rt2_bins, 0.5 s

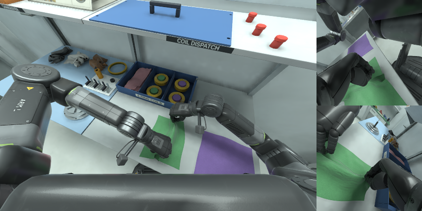R 327 -88 63, 2 5 -100, 37 93 5, 0, tips 16 44 122, 22 51 126, 4 46 125, -13 47 121, -27 49 109. L 163 -15 62, -2 -6 -100, 38 92 -7, 0, tips 12 -44 120, 24 -48 125, 2 -51 126, -13 -51 122, -27 -53 109. Base. Head 0 54. Camera 82 -1 575, 55 0 -83, 0 -100 0

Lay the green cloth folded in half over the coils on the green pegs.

0 128 128 118 126 130 126 254 128 128 128 128 128 128 128 128 128 128 128 128 128 128 128 130 130 122 132 126 128 101 129 155 130 128 100 129 129 103 128 128 100 128 128 104 129 128 128 128 128 128
